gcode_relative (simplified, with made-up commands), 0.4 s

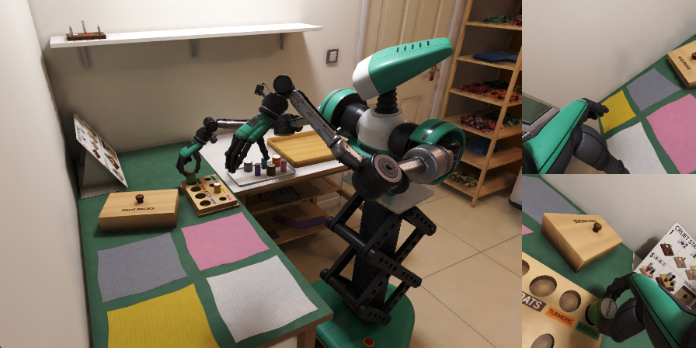R 553 -560 89, 1 -1 -100, 99 -12 1, 35, tips 15 22 124, 24 72 125, 6 73 125, -10 42 56, -22 42 51. L 566 -4 375, 0 1 -100, -100 0 0, 96, tips 15 12 123, 21 -106 124, 4 -106 125, -13 -107 122, -28 -104 102. Base. Camera 992 795 815, -45 -76 -47, -86 50 0

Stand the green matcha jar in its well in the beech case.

T1 G91 G1 X0.4 Y-0.2 Z-1.7 A0.0 B0.0 C0.0 S20.2
